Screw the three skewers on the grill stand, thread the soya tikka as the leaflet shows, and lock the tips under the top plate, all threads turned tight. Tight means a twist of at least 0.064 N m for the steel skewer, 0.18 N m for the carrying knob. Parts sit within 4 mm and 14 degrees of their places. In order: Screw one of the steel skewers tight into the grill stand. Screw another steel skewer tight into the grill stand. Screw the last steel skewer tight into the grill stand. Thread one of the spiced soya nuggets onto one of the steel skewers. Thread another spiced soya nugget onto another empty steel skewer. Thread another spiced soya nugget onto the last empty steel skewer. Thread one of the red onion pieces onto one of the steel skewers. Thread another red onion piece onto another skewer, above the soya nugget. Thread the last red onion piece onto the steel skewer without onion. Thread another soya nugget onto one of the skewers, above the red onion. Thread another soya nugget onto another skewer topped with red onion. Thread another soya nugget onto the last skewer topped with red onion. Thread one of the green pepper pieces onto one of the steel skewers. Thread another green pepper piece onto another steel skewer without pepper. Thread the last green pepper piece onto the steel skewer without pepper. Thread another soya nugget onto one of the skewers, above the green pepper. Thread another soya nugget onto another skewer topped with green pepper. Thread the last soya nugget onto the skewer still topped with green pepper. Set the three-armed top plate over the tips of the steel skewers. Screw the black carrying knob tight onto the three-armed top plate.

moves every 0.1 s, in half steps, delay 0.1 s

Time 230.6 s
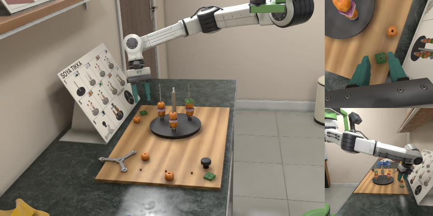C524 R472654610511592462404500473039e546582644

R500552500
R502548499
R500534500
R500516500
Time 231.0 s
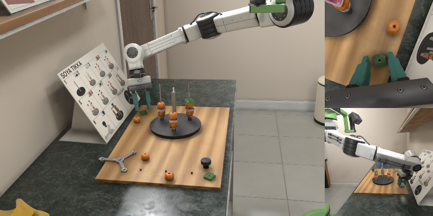C524 R472663610511592462404500473039e545588641

hold
hold
R500498500500500500497
hold
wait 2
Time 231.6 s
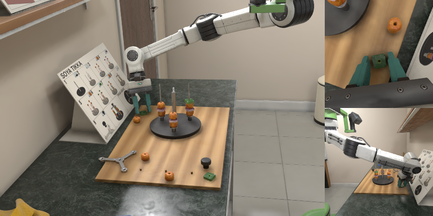C524 R472665610511592462404500473039e545588641

hold
R500500500500500500497
hold
R502500499500500500497
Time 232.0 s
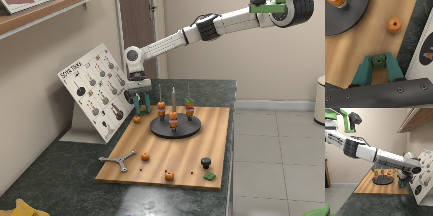C524 R472665610511592462404500473033e545588641

hold
R500498500500500500497
hold
R500498500500500500497
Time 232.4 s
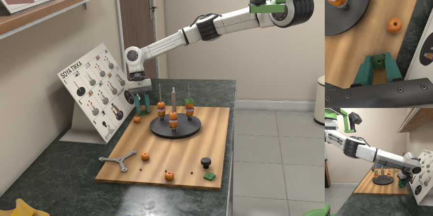C524 R472665610511592462404500473028e545588641

hold
R500500500500500500497
R500500500500500500497
R500500500500500500497
R500500500500500500497
hold
R502500499500500500497
hold
R500496500
R500484500
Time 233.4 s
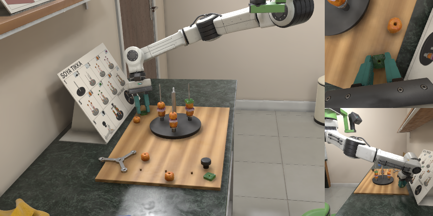C524 R472665610511592462404500473027e545588641

R500464500
R502432499500496500500
R506406493500492500500
R514396482500480500500
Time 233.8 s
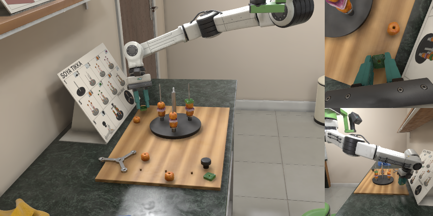C524 R472655609512592462404500471027e545581644

R524400471500466500500
R533416458500452500500
R541432450500442500500
R542442447499438498500
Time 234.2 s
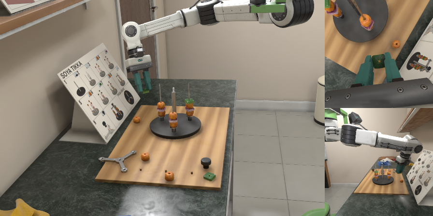C524 R478635603521592467416500446027e544570645

R542446447499438498500
R543448446499438498500
R542450447499438498500
R535458457499448498500
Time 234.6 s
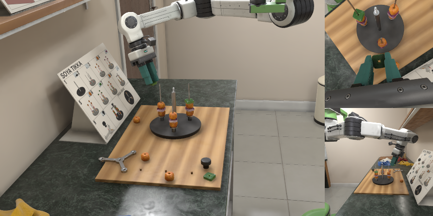C524 R487624591534592480448500414027e539563641

R527470468500460500500
R517494481500476500500
R507512488500488500500
R503514496499496498500
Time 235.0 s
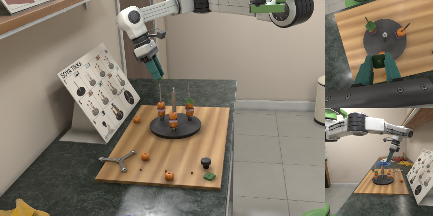C524 R492619586538592489471500404027e537560639

hold
hold
hold
R502510499
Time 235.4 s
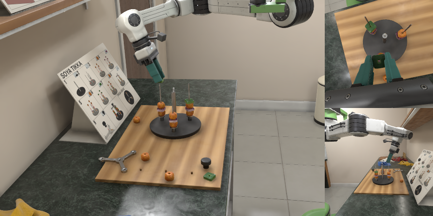C524 R492621585539592489473500404027e537561639

R502520499
R500528500
R500534500
R500556500
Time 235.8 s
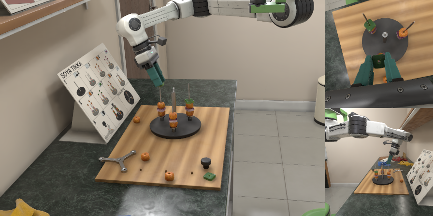C524 R492627585539592489473500404027e537564639

R500576500
R500572500
R502552499501500502512
R500528500
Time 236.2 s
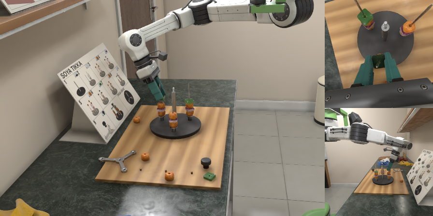C524 R492640585539592489473500404027e536571638

R500510500
hold
hold
hold
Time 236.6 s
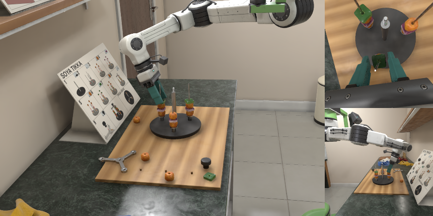C524 R492642585538592489473500404039e536573638

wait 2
R500484500
R500462500
R500428500
R501402497
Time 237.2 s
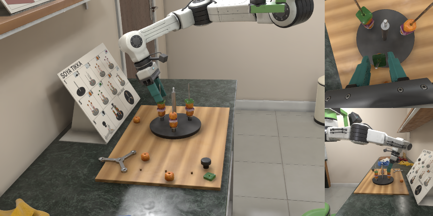C524 R492639585538592489473500404039e537571638

R505388491500496500500
R509394481499492498500
R515424457499484498500
R524460433500478500500e476470472
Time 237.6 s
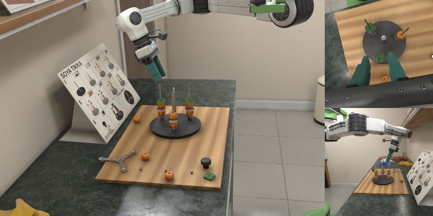C524 R493615582538592491477500403039e535557637

R532498414500470500500
R536524403499464498500
R537538396499462498500
R537540396500462500500
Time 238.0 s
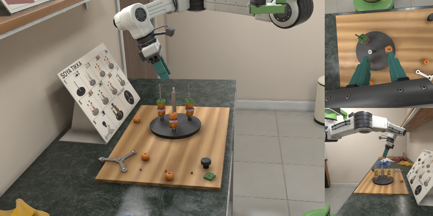C524 R500616564540592500500500400039e527558627

R538542398500464500500
R538542398500464500500
R538542398500462500500
R537540396498462501500
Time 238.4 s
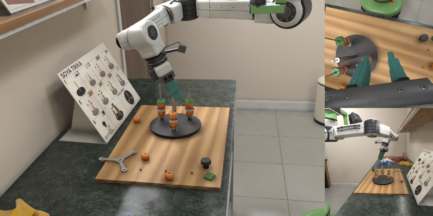C524 R508625542539592511527500404039e517563608

R537540396498464501500
R538540398500464500500
R538540398500462500500
R538540398500462500500
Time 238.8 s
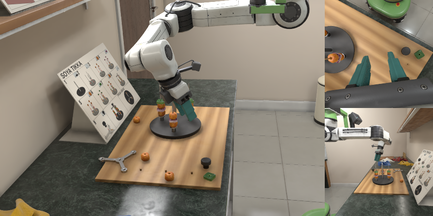C524 R516633520534592521552500415039e511568585

R536540399498462501500
R537542401498464501500
R531548415498470501500
R524554433500476500500
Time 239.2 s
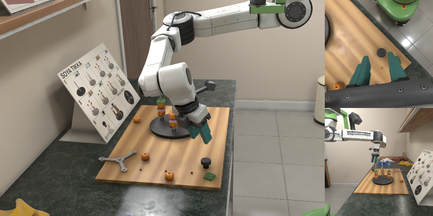C524 R524642499527592529573500432039e512573560

R513550461500486500500
R508538483
R501522497
hold
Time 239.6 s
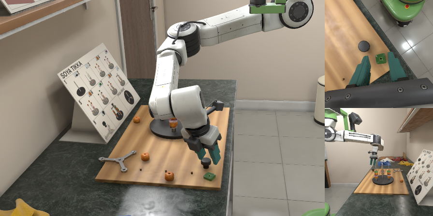C524 R527652492525591532579500438039e514578553

hold
hold
hold
R500508500500494500500
R500520500500490500500
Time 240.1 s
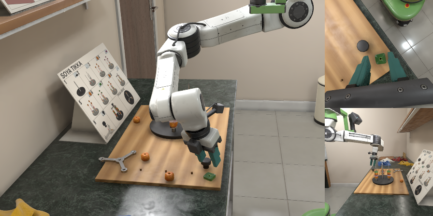C524 R527652492525592532579500439039e514578553

R502540499500492500500
R500552500
R500548500500498500500
R500534500
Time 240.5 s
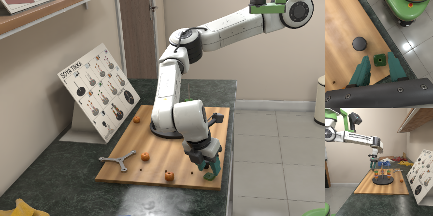C524 R526661492523591533582500442039e515582551

R500518500
hold
hold
R500498500498500501497
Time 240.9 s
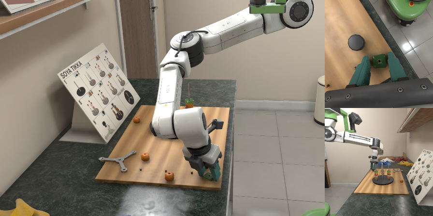C524 R527665492523592533582500443039e516584551

hold
hold
hold
hold
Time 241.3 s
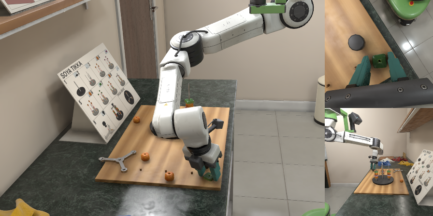C524 R526665492523592532582499443036e516584551

R500500500500500500497
hold
R502500499500500500497
hold
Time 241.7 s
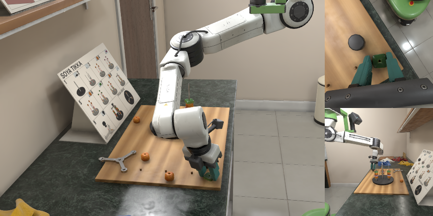C524 R526665492523592532582500443030e516584551

R500498500500500500497
hold
R500500500500500500497
hold
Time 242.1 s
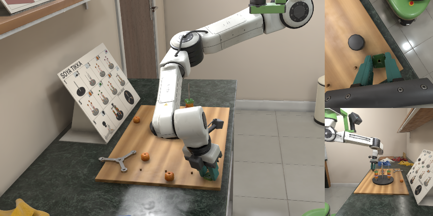C524 R526665492523592532582499443027e516584551

R500500500500500500497
R501500502500500500497
R501500502500500500497
R500500500500500500497
hold
R500500500500500500497
hold
R501490502
R501472502
R495454513501506502500
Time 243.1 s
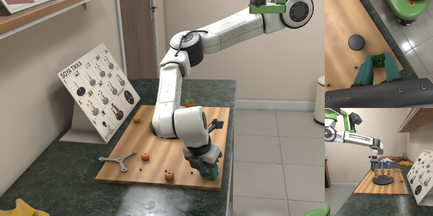C524 R526663492523592532582500443027e515583552

R487444537501514502500
R480440565500526500500
R472438586499536498500
R467440599501540497500
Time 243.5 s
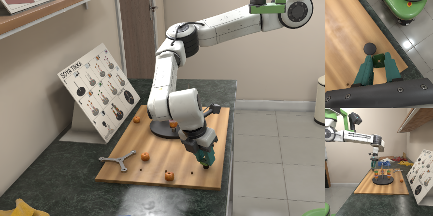C524 R523652502526592529573500432027e511576568

R464440603502540499500
R466440602502542499500
R466440602500542500500
R466442602500542500500
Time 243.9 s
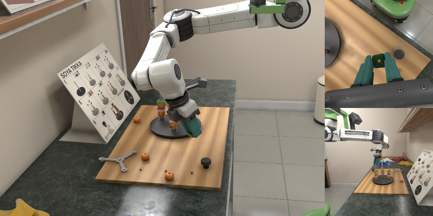C524 R516639523534592520550500413027e513569594

R466440602502542499500
R466440602502540499500
R466442602499540498500
R467446595500538500500
